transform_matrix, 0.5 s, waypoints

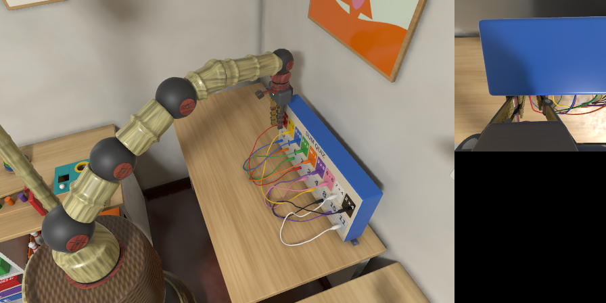R 830 161 163, 3 0 -100, -15 -99 -1, 21. Camera 242 -584 989, 29 62 -72, 88 -48 -6
matrix: 0.989 -0.146 0.035 0.830 -0.147 -0.989 0.001 0.161 0.034 -0.006 -0.999 0.163; gripper: 0.021

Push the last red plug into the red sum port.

matrix: 0.988 -0.152 0.038 0.814 -0.152 -0.988 0.001 0.164 0.038 -0.007 -0.999 0.178; gripper: 0.024
